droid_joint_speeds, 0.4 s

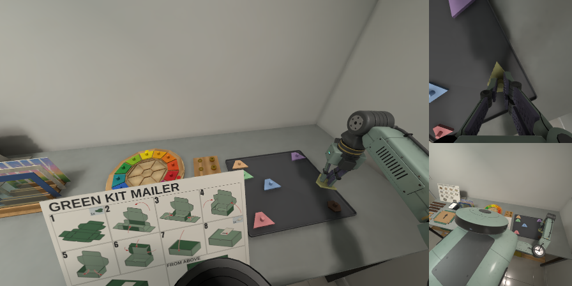R joints 86 94 -80 89 93 -100 -163, 644 -368 874, 0 -1 -100, -23 -97 1, 11. Torso joints 604. Base. Camera 241 11 1343, 76 10 -64, 12 -99 0

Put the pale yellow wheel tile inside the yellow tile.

[0.00, 0.08, -0.04, -0.01, 0.09, 0.03, 1.97, 1.00, -0.010, 0.000, 0.000, 0.000]
